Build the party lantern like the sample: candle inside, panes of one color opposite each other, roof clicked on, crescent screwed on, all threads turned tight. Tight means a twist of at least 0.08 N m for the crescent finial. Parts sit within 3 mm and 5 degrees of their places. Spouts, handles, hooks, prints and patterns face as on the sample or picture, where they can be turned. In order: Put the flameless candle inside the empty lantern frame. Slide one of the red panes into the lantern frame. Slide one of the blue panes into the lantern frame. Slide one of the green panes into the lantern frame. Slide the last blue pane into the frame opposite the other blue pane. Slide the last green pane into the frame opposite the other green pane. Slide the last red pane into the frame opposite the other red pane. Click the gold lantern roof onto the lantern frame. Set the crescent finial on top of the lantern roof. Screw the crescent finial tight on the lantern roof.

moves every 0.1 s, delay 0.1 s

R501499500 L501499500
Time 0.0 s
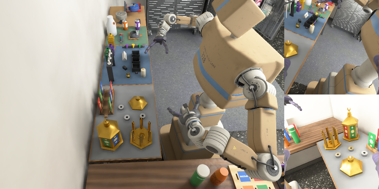C550 R528690503473522406408524532126t500426646i500574647e604676575 L554678385494535593590461521126t500575646i500426647e612666305

R501497500 L501497500
R501492500e498498498 L502492500e499494501
R501486500e498493496 L502486500e499488501
R502480500e498487496 L502481500e499482501
R502475500e498484497 L501476500e498479501
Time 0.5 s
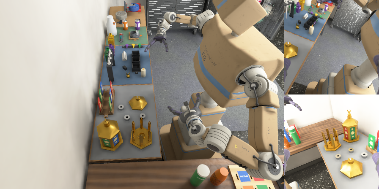C550 R528686503473522406408524532126t500426646i500574647e604675574 L555674385494536593590461521126t500575646i500426647e611664306

R501471500e497482498 L501471500e497477500
R501473500e497481499 L501473500e498478500
R501477500e498482499 L501477500e499480500
R501480500e498483498 L501480500e499481501
R502480500e499482498 L502480500e499481501
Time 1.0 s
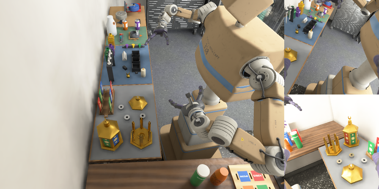C550 R528672503473522406408524532126t500426646i500574647e603664573 L554659385494536593590461521126t500575646i500426647e611650306

R502477500e499480499 L502477500e499479501
R501477500e498480499 L502477500e499479500
R501477500e498481499 L501478500e499479500
R501479500e498482499 L501480500e499480500
R501479500e498482499 L501479500e499481501
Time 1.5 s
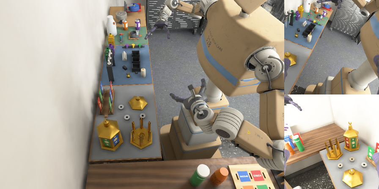C550 R528661503473522406408524532126t500426646i500574647e602655573 L554649385494536593590461521126t500575646i500426647e611641306

R501478500e498482498 L502478499e499480501
R502478500e499481498 L502478500e499480501
R502480500e499481498 L502480500e500480501
R501486499e499483498 L501486500e500482501
R501491499e499491498 L501492500
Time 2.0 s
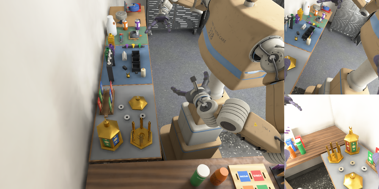C550 R528650503473522406408524532126t500426646i500574647e602644571 L554638385494536593590461521126t500575646i500426647e611628306

hold
hold
hold
hold
R501499501t500501500i500499500
R500498502503501500500t500512500i500488500
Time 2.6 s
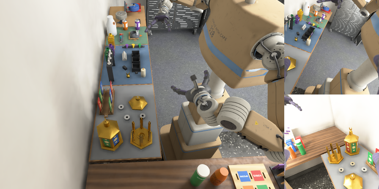C550 R528650503473522406408524532126t500426646i500573647e602643571 L554638385494535593590461521126t500575646i500426647e611628306

R498498503508502499500
R496499505512504497500t500511499i500489499
R494503507515505496500t500507499i500490499
R492513509517505496500t500506500i500489500
R491525510518505495500t500505500i500488500
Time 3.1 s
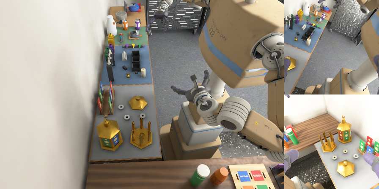C550 R525653506469544416412520543097t500442646i500555646e598637575 L554638385494535593590461521126t500575646i500426647e611628306

R490537510517505495500t500506500i500488500
R490544509516505495500t500507500i500488500
R491547509517505494500t500508500i500488500
R491548510517505493500t500508500i500495500
R491548510517506493500t500508500i500495500
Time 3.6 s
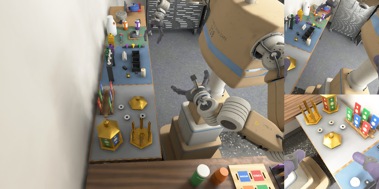C550 R519675511469569434418515555072t500451646i500540647e592632577 L554638385494536593590461521126t500575646i500426647e611628306

R491547509516506493500t500508500i500496500
R490547509516505493500t500508500
R490549509516505492500t500503500i500493499
R491549509516505491500t500515497i500475494
R491548508516505491500t500505499i500494499
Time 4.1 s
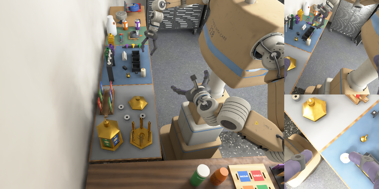C550 R513703517475588460426509566055t500462646i500533646e579636572 L554638385494536593590461521126t500575646i500426647e611628306

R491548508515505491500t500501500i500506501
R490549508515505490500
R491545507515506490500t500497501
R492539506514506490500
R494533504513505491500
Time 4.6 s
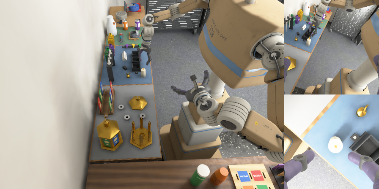C550 R508729523490599487433503574052t500465646i500534646e563647555 L554638385494536593590461521126t500575646i500426647e611628306

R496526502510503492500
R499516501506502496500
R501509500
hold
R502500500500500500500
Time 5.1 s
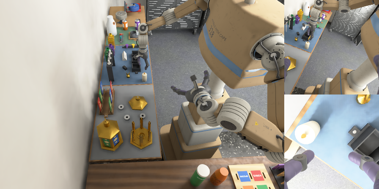C550 R506740524500600500436500577053t500465646i500534646e554649542 L554638385494535593590461521126t500575646i500426647e611628306

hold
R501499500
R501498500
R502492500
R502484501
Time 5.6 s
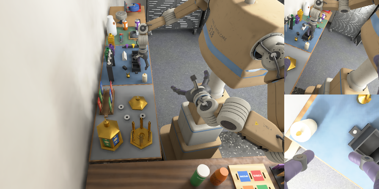C550 R506740524500600500436500577053t500465646i500534646e554649541 L554638385494535593590461521126t500575646i500426647e611628306

R502471501
R500460500
R499456500500500500500e487472515
R501458500e482459520
R503468501e485465515
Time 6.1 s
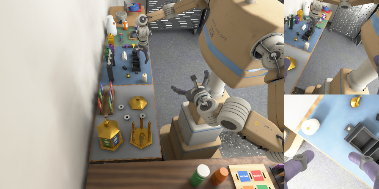C550 R506722524498600500436499577053t500465646i500534646e552643547 L554638385494535593590461521126t500575646i500426647e611628306

R504481501e491479506
R503490501e494489501
hold
R501498500
hold
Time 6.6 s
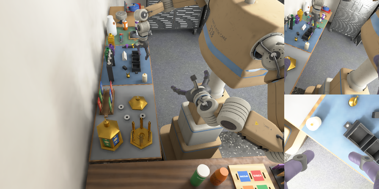C550 R506715524499600500436500577053t500465646i500534646e549632552 L554638385494535593590461521126t500575646i500426647e611628306

hold
B500500505
B500499513
B499498522
B499498531
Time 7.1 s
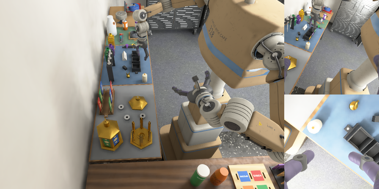C550 R504715521499600500434500575053t500465646i500534646e545632550 L556638383491535593589461524126t500575646i500426647e616628306

B499498540
B499497548
B499496557
B499496562
R501499501 B498496568
